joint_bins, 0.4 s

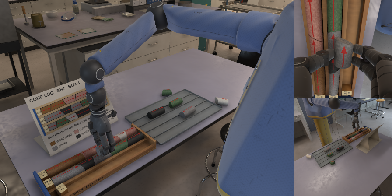R joints 90 19 -108 104 -73 -4 15, 680 17 115, 0 -1 -100, -94 35 0, 35, tips 0 -29 176, 15 29 178, -15 29 178. Torso joints 760. Base. Camera 101 650 857, 42 -75 -51, -87 -49 0

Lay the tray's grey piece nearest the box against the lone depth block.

124 95 134 96 124 134 130 35 128 128 128 128 128 128 128 128 128 128 128 128 128
